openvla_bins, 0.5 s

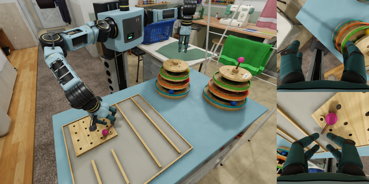R -139 126 614, 24 53 82, -97 14 20, 17, tips 18 -16 131, 19 17 131, -19 17 131, -19 -17 131. L 297 -307 886, 3 77 63, -23 62 -75, 112, tips 19 66 131, 19 -66 131, -19 -66 131, -19 66 131. Base. Camera 555, -3 -77 -63

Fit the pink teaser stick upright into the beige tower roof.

132 130 128 157 159 180 40 128 128 128 128 128 128 128 128 128 128 128 128 128 128 128 128 128 128 255 128 128 128 128 128 128 128 128 128 128 128 128 128 128 128
